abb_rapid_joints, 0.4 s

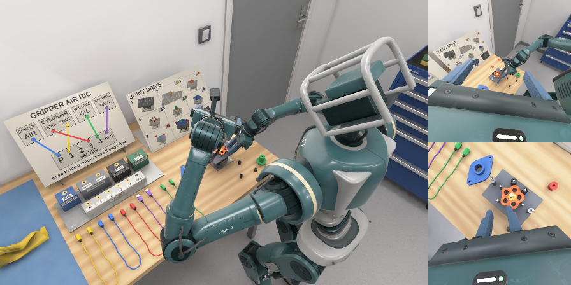R joints 67 23 -80 111 -127 70 34, 437 53 915, 33 43 -84, 80 -60 1, 30. L joints 50 67 17 129 -64 87 -1, 317 239 1285, 57 -70 -43, -81 -54 -21, 110. Torso joints 393. Base. Camera -155 669 1818, 53 -46 -71, -64 -76 2
T_ROB_R: MoveAbsJ [67.1,22.8,-80.3,110.5,-127.5,70.0,33.6], vmax, fine, tool0;
T_ROB_R: g_MoveTo 29.6;
T_ROB_L: MoveAbsJ [50.4,67.5,16.6,129.3,-64.3,87.2,-0.5], vmax, fine, tool0;
T_ROB_L: g_MoveTo 110.0;
Set_torso [393.0];
Set_base [0.0,0.0,0.0];

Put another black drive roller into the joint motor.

T_ROB_R: MoveAbsJ [60.7,25.3,-86.9,120.1,-136.4,67.3,36.2], vmax, fine, tool0;
T_ROB_L: MoveAbsJ [50.4,67.5,16.6,129.3,-64.3,87.1,-0.5], vmax, fine, tool0;
Set_base [0.0,0.2,0.0];
